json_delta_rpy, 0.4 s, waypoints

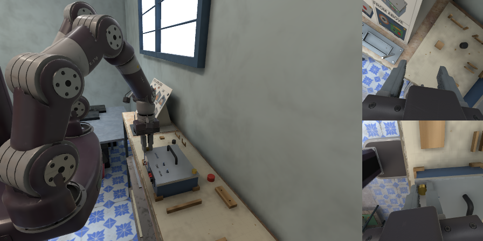R 324 96 943, 0 -1 -100, 99 11 0, 16. L 372 329 1008, 28 14 -95, 42 -91 -1, 60. Base. Camera 196 -556 1336, 36 85 -38, 93 -37 5

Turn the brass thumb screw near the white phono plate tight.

{"right": {"position": {"x": 0.7, "y": 1.6, "z": 0.3}, "rotation": {"roll": 0.7, "pitch": -0.4, "yaw": -52.7}, "grip": 0.00}, "left": {"position": {"x": 0.4, "y": 1.1, "z": -0.6}, "rotation": {"roll": -0.3, "pitch": 0.0, "yaw": 0.1}}, "base": {"forward": -0.4, "left": 0.2, "turn_left": 0.0}}
